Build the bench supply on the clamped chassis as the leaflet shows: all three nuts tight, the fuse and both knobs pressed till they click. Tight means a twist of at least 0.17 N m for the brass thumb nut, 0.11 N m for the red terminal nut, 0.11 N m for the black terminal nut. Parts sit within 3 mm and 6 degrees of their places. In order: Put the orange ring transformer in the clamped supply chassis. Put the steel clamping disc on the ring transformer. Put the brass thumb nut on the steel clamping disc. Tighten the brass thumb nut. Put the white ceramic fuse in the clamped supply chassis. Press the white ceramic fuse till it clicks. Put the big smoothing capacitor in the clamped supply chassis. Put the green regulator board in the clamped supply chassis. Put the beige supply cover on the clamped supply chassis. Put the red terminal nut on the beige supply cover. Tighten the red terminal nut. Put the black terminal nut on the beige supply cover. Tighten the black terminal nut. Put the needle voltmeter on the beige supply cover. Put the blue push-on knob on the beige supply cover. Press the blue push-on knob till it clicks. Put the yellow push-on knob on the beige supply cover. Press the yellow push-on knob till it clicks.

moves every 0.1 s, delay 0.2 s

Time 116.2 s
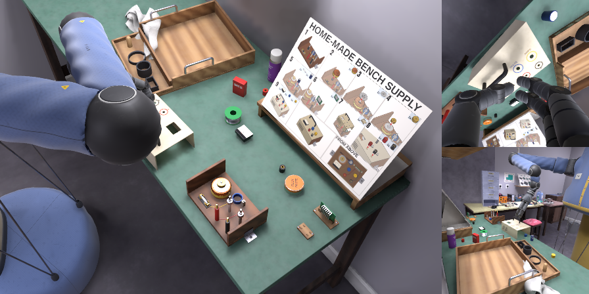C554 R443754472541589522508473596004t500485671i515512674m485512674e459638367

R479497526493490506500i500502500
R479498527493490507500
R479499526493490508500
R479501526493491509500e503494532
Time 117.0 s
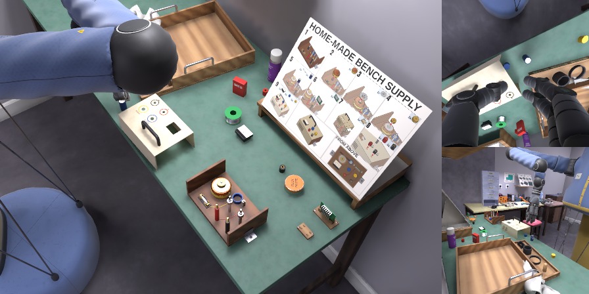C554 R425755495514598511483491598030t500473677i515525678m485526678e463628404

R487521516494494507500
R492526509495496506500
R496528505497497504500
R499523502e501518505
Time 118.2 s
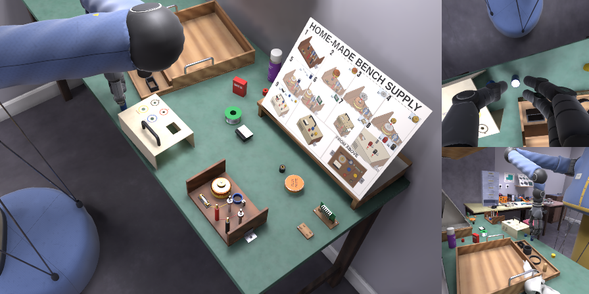C554 R418772503500600500472500596030t500473677i515525678m485526678e464641418

R500517500
R500511500
hold
hold
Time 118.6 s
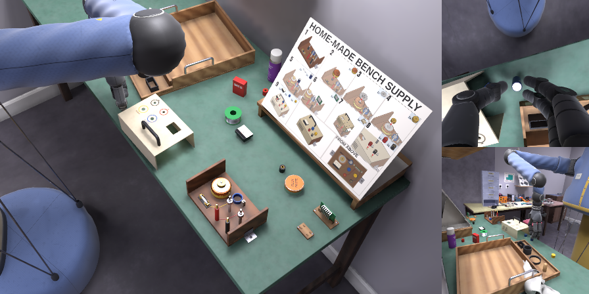C554 R419778502501600499472501596030t500473677i515525678m485526678e465646419

R499499501
hold
hold
hold
Rt500509500i500492500m500491500
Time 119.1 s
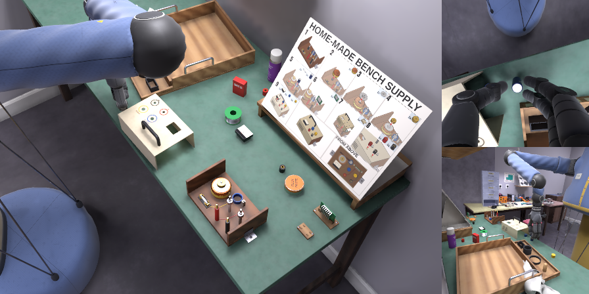C554 R419779502501600500472501596030t500473677i515525678m485526678e465646419

Rt500502500i500499500m500499500
Rt500506498i500496499m500496499
Rt500506500i500495500m500495500
Rt500505500i500496500m500495500
Rt500504500i500496500m500496500
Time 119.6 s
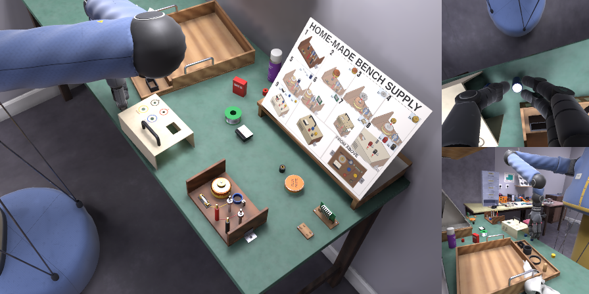C554 R419779502501600500472501596018t500480676i515520678m485521678e465646419

Rt500499500i500495500m500495500
Rt500502500i500499500m500499500
Rt500506498i500497499m500496499
Rt500512495i500495497m500494497
Rt500512495i500492497m500492497
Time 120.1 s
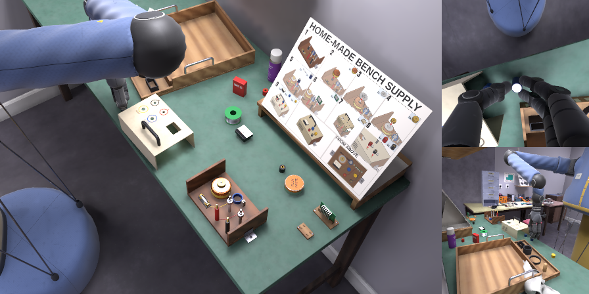C554 R419779502501600500472501596013t500481677i515517678m485517678e465646419

Rm500492497
Ri500491497m500492497
Rt500510496
hold
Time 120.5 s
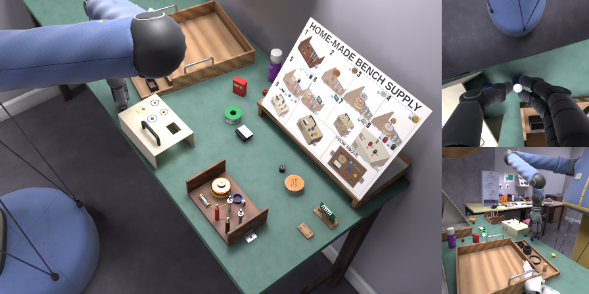C554 R419779502501600500472501596010t500485676i515517678m485516678e465646419

hold
R498490501
R498479501
R499466501e498474495
R499458500e497467493
R500452499501502499500e496464487
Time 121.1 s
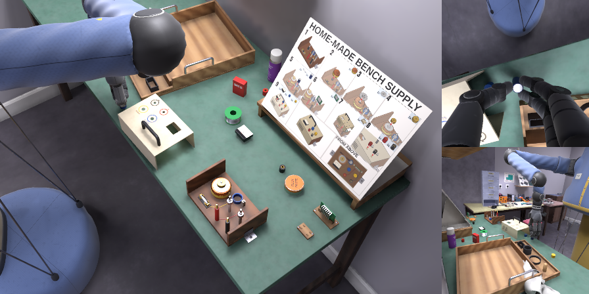C554 R419773502501600500473500596010t500485676i515517678m485516678e464640418

R503452496502504497500
R512459486504507495500
R522468477507510493500
R530479468509513491500
